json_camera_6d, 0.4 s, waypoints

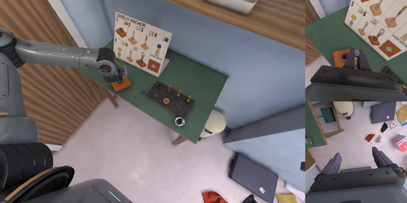R 524 230 375, 0 39 92, 85 49 -21, 94. L -187 -197 732, -8 -39 92, 99 -9 4, 15. Base. Head 33 66. Camera 770, 0 -41 -91
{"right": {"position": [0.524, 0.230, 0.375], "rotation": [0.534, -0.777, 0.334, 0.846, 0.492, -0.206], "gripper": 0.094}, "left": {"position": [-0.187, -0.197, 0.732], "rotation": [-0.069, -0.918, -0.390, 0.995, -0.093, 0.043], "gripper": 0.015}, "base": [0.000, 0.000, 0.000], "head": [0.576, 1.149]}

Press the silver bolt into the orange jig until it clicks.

{"right": {"position": [0.523, 0.230, 0.375], "rotation": [0.534, -0.777, 0.335, 0.846, 0.492, -0.207], "gripper": 0.094}, "left": {"position": [-0.231, -0.197, 0.745], "rotation": [-0.126, -0.908, -0.401, 0.983, -0.168, 0.071], "gripper": 0.000}, "base": [0.000, 0.000, 0.000], "head": [0.576, 1.149]}
